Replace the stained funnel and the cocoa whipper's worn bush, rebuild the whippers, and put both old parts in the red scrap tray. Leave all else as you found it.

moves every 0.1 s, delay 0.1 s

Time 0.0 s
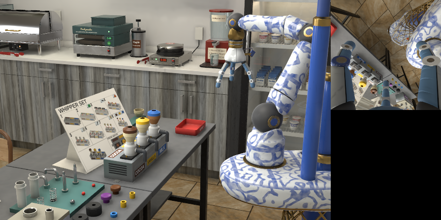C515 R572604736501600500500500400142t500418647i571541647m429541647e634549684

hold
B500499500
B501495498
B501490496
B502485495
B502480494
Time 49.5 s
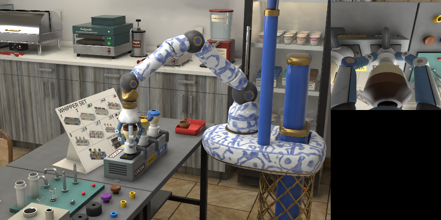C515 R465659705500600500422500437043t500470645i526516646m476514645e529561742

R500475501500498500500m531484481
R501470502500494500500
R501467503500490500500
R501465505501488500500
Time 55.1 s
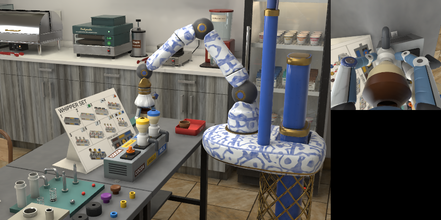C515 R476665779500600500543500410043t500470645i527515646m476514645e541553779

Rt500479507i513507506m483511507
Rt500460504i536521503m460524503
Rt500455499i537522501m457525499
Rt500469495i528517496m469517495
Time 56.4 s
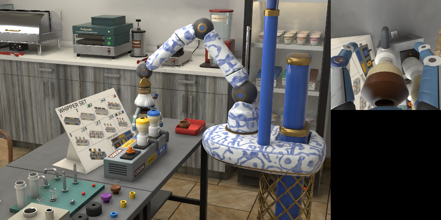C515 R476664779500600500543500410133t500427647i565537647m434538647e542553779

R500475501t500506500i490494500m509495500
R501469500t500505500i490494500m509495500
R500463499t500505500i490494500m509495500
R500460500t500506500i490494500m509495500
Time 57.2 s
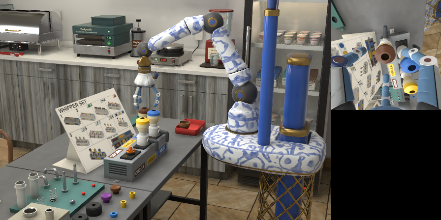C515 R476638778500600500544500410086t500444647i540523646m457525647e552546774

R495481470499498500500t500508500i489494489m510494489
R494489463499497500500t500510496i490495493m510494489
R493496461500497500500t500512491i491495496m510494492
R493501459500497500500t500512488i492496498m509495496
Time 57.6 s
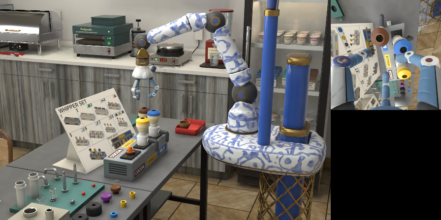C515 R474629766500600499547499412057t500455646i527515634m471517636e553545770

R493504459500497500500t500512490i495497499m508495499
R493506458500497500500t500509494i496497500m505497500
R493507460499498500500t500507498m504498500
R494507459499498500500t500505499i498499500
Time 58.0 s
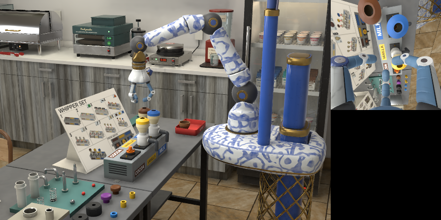C515 R471631749500600500551500414033t500471633i519511633m480511633e548546766

R494507459499497500500t500505500
R494508459500497500500t500505500
R493509460500497501500t500503500i498499499m502499499
R493511461499497501500t500506497i492496495m507496495
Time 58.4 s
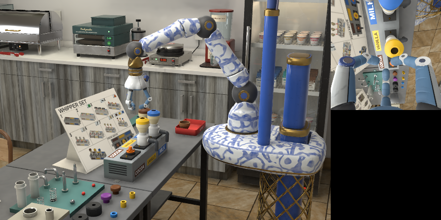C515 R469634732501600500554499416026t500477633i517510633m482510633e542550761

R494516462499497500500t500501499i499499499m502499499
R494520464t500500501i502501501m498501501
R494526468500498501500
R495530473500497501500
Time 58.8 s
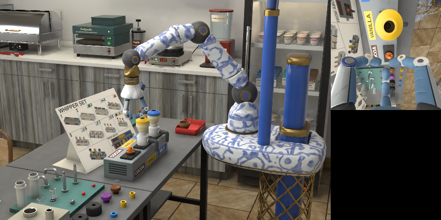C515 R466640716501600500557499418020t500480632i515508631m485509631e534555755

R497534479499497501500
R498535484499497500500
R499534490
R499530495500498501500
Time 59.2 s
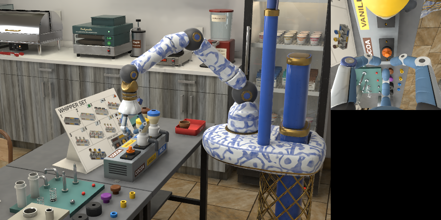C515 R465654706501600500561499421024t500480633i517510632m483510632e527562750

R499525498
R500521500
R500515500
R500509500
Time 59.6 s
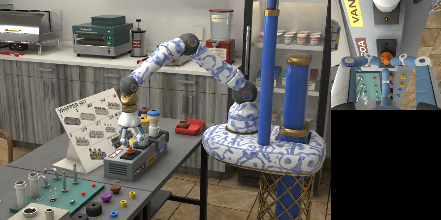C515 R464666705500600500562500422024t500480633i517510632m483510632e523566749

R500505500
hold
hold
hold
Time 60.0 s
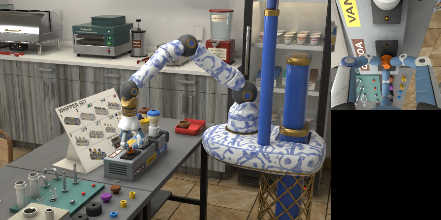C515 R464668705500600500562500422024t500480633i517510632m483510632e522567748

hold
hold
R501499500
R502499500
R502500500
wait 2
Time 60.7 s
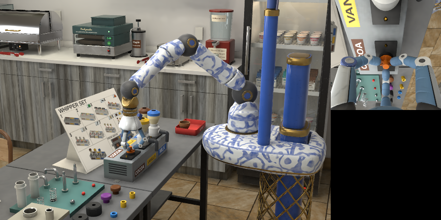C515 R465668705500600500562500422024t500480633i517510632m483510632e523567748

hold
Rt500506500i496498501m504498501
hold
Rt500505500i496498500m504498500
Rt500504500i495497500m505497500
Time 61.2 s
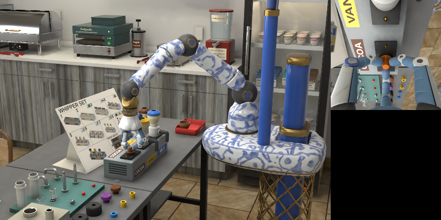C515 R465668705500600500562500422016t500485633i514508633m486509633e523567748

Rt500504500i495497500m505497500
Rt500504500i495497500m500499500
Rt500504497i494497495m506496495
Rt500511490i484491485m517490485
Rt500515487i481489480m521488480
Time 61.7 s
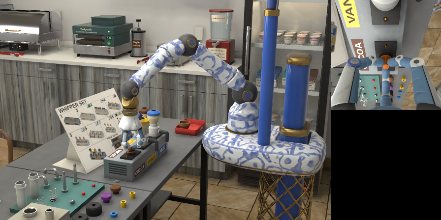C515 R465668705500600500562500422010t500488634i510506634m488507633e523566748

Rt500514489i482489482m520489482
Ri482489483m520489483
hold
R500498501
R500496501
R500494500i480488481m521488481
R501493500t500516487i478487478m523487478
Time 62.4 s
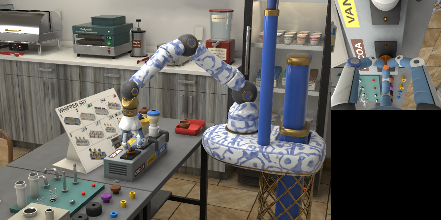C515 R465668705500600500562500422008t500489632i510506632m489507632e523566749

R501495500t500513490i481489483m519488483
R500495500
R500493501i481490483
R500490500
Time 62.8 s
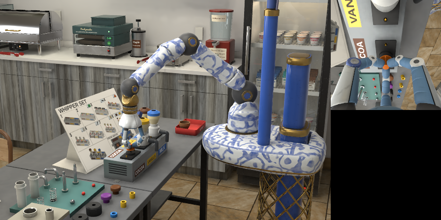C515 R465666705500600500562500422008t500489632i510506632m489507632e524565749

R499489503
R496490507
R490492515
R484492525
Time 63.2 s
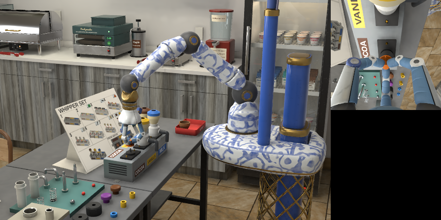C515 R464662706500600500562500422008t500489632i510506632m489507632e525564750

R480496531
R479503533
R483512526
R489518516
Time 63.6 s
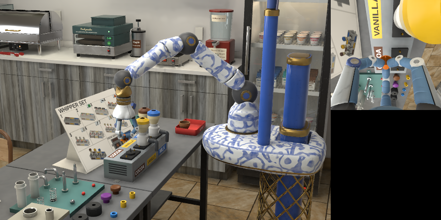C515 R456660718500600499562500422008t500489632i510506632m489507632e522566755

R495519507
R498515502
R500508500
R500503500
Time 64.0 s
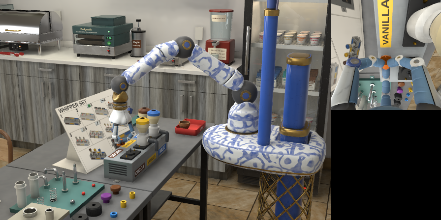C515 R453668722500600499562499422008t500489632i510506632m489507632e519570757

hold
hold
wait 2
R500504501t500510492i484492487m515490487
R501509501500499500500t500508494i487494490m512492490
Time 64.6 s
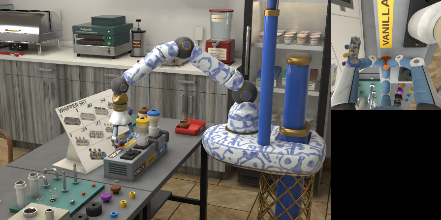C515 R453668722500600500562500422008t500489632i510506632m489507632e519570757

R501511501t500506496i489495492m510493492
R500509501t500505496i491496493m509494493
R500505500t500504497i492497494m508495494
Ri493498495m507496495
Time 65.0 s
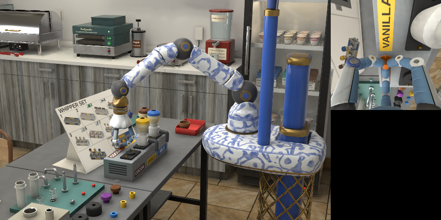C515 R453672722500600500563500422008t500488632i510506632m489506632e518572757

Rt500504498i494498496m506497496
hold
Rt500503498i495498496
Rm505497496
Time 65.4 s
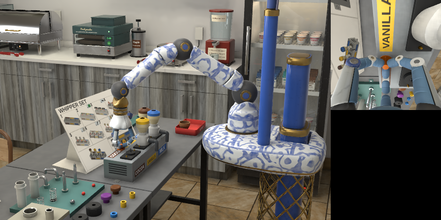C515 R453673722500600500563500422009t500488632i510506632m488506632e518572757

Ri495498497
Rm505497497
Rt500502499i496499498m504498498
Rt500501499i499499499m501499499
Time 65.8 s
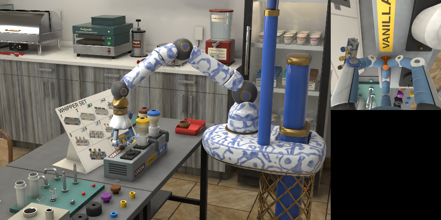C515 R453673722500600500563500422009t500487632i510506632m488507632e518572757

R500499500t500499500i501500500m499500500
R500498500t500499500i501501500
R500497500t500498500i501501500m499501500
R500493500t500497500i502501500m498501500
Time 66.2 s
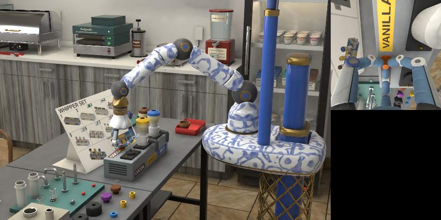C515 R453672722500600500563500422012t500486632i512507632m487507633e518572757

R501487500500501500500t500494500i505503500m495503500
R502479499500507500500t500489500i510506500m491506500
R504475495500512500500t500487501i512507500m489507500
R509478486500516499500t500491500
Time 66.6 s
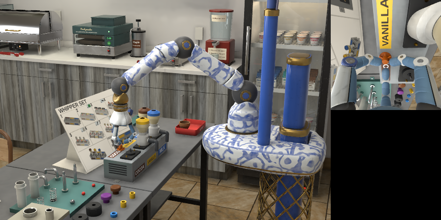C515 R454667722500600500560500420024t500479633i516510632m482510633e520570756

R514483478500519499500
R517494472500520500500m498501500
R519504470500520500500
R517511473500518499500i501500500
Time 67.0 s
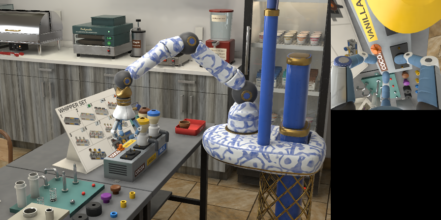C515 R459661714500600500537500407043t500470633i525515632m474515633e524565751

R513515479500515499500
R507521488500509500500
R503524495
R501520499499501500500
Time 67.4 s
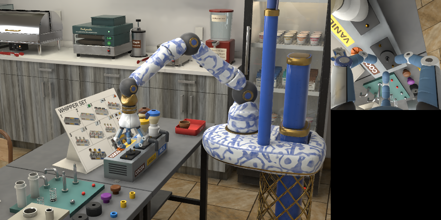C515 R465667705500600501516500401044t500470633i526515632m474515633e524565745

R500514501
R500507501
hold
hold
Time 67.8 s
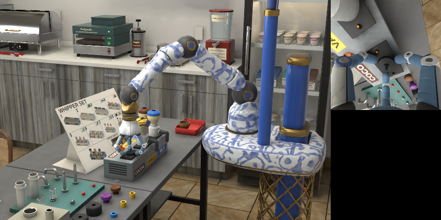C515 R465673705500600500515500401044t500470632i526515632m474515633e522568745

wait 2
Rt500506500i496498500m504498500
hold
Ri496498500m504498500
Rt500502499i495498498m505497498
